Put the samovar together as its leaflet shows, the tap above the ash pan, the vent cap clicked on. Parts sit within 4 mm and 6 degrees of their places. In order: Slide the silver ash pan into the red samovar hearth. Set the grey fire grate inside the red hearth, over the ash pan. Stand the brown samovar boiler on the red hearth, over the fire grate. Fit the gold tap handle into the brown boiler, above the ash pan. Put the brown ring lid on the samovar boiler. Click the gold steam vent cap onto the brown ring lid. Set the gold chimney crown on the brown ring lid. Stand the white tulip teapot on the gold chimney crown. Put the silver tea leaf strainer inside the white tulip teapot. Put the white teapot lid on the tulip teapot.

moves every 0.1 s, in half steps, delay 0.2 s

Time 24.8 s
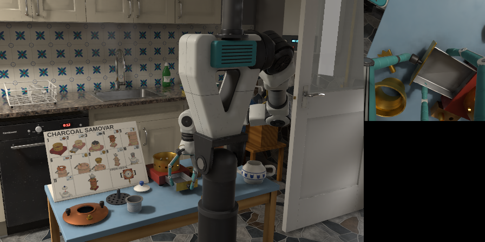C514 R505665614497600500450498587090t500460698i551530700m452528700e594580596

R492496510t500506500
R494496509
R494498509t500505500i467493496
R494498509
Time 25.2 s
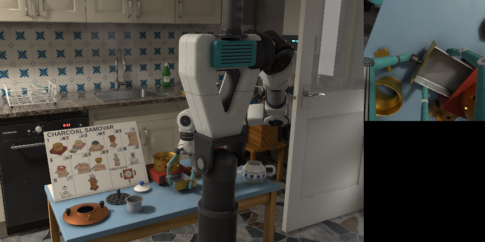C514 R504665616497600500450498587090t500461698i551530700m453529700e592580597

R492498510
R492496510
R492496510
R492496510
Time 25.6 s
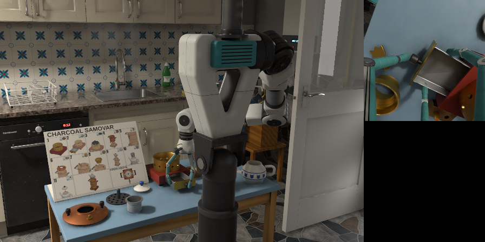C514 R503666618497600500450499587090t500460699i551530700m453529700e591580598

R494498509
R494498509
R494496509
R492496510
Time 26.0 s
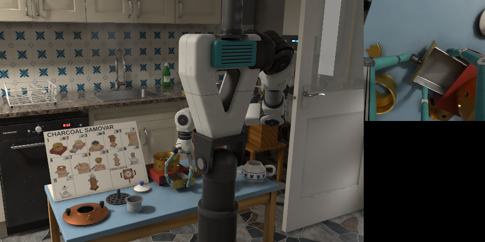C514 R501666620497600500450499587090t500460699i551530700m453529700e589580598

R492496510
R492498510
R494498509
hold
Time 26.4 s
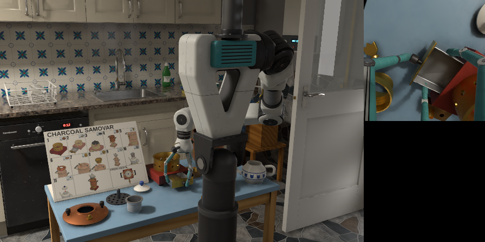C514 R500666622497600500450499587090t500460699i551530700m453529700e588580599

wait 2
R499496498
hold
Rt500504499i476492498m524492497
Rt500501500i492498500m508498500
Rt500499500i500501500m500501500
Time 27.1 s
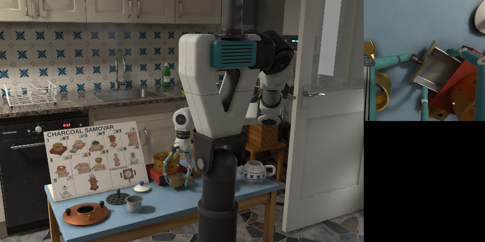C514 R500666624497600500450498587090t500460699i552530700m452528700e587580599

Rt500499500i501501500m499501500
Rt500498500i501501500m499501500
Rt500497500i501501500m499501500
Rt500493500i505503500m496503500
Rt500482501i510506500m490505500
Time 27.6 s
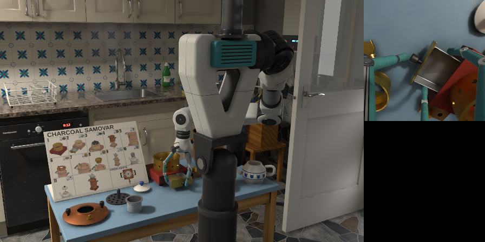C514 R499666624497600500450498587095t500458699i554531700m450530700e587580599

Rt500477501i513507500m487507500
Rt500477501i514508500m485508500
Rt500481500i514508500m485508500
Ri509505500m491505500
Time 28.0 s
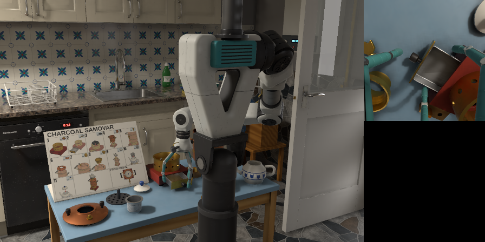C514 R500666624497600500450498587127t500437700i565538700m439536700e587580599

R499498498i503501500m497501500
Ri498499500m502499500
Ri496498500m503498500
Ri496498500m503498500
Ri496498500
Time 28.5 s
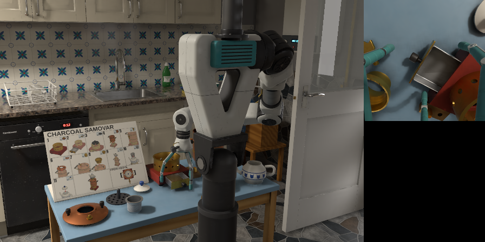C514 R500666624497600500450498587150t500422700i574543700m430541700e587580599

Ri497498500
Ri497498500
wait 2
R502492496505500509500e528504488
R505488497511500519500
R508482498519500531500
R509476499523500538500
